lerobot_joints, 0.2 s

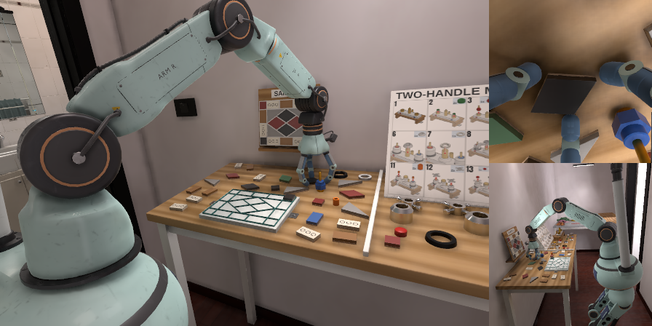R joints 19 48 74 4 51 128, 568 -197 16, 1 0 -100, -86 -51 -1, 56, tips 0 -36 147, 31 18 147, -31 18 147. Torso joints 275. Base. Camera -230 -426 348, 81 49 -30, 49 -87 -11
{"j1.pos": 18.6, "j2.pos": 47.6, "j3.pos": 73.7, "j4.pos": 3.6, "j5.pos": 50.6, "j6.pos": 128.3, "grip.pos": 39, "thumb_x.pos": 0.0, "thumb_y.pos": -36.0, "thumb_z.pos": 146.9, "index_x.pos": 31.3, "index_y.pos": 17.7, "index_z.pos": 146.9, "middle_x.pos": -30.6, "middle_y.pos": 17.8, "middle_z.pos": 146.7, "t1.pos": 275.0, "forward.pos": 0.0, "left.pos": 0.0, "turn_left.pos": 0.0}

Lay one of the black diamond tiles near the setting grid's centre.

{"j1.pos": 18.6, "j2.pos": 47.6, "j3.pos": 73.7, "j4.pos": 3.6, "j5.pos": 50.6, "j6.pos": 128.3, "grip.pos": 31, "thumb_x.pos": 0.0, "thumb_y.pos": -30.0, "thumb_z.pos": 146.9, "index_x.pos": 26.3, "index_y.pos": 14.7, "index_z.pos": 146.9, "middle_x.pos": -26.6, "middle_y.pos": 14.8, "middle_z.pos": 146.7, "t1.pos": 275.0, "forward.pos": 0.0, "left.pos": 0.0, "turn_left.pos": 0.0}
